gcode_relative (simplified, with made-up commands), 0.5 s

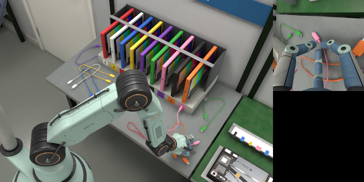R 438 -348 30, 67 -30 -68, -62 26 -74, 13, tips 0 -14 147, 13 7 146, -13 8 147. Base. Camera -185 -526 1205, 48 38 -79, 61 -79 -1

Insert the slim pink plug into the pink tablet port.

G91 G1 X-0.4 Y0.0 Z0.6 A0.0 B0.0 C0.0 S16.6
M100 (thumb) 0.0 -5.2 0.0
